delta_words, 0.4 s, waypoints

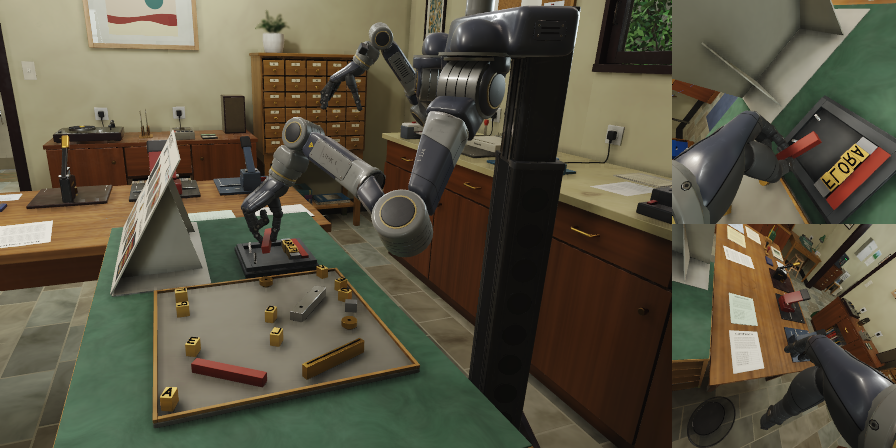R 20 134 1557, 0 100 1, -96 0 29, 96, tips 15 -12 123, 21 106 124, 4 106 125, -13 107 122, -28 104 102. L -145 368 994, 15 99 1, 99 -15 8, 3, tips 15 -34 124, 16 -60 125, 7 -45 63, -10 -42 56, -22 -41 51. Base. Camera 446, 1 32 95, 100 -2 0

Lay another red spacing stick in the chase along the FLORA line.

R right 0 tipaway 0t500500500 L right 9 down 20 away 58 ccw 14 tipright 2 close 3t502486496i502514495m500500500r500498499l500499499 B500499500
